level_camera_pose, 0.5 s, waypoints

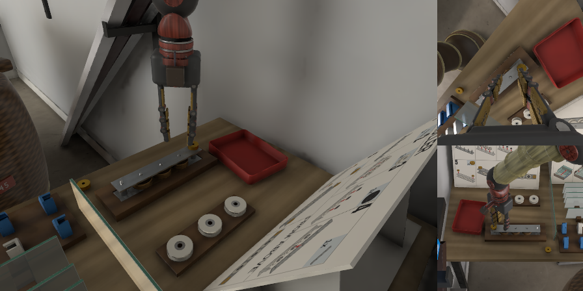R -76 321 522, -1 100 0, 100 1 5, 39. Camera 418, 3 56 83, 100 -5 0
R481580381499600500600501505039

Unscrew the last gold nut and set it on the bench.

R489580384499600500594501466039
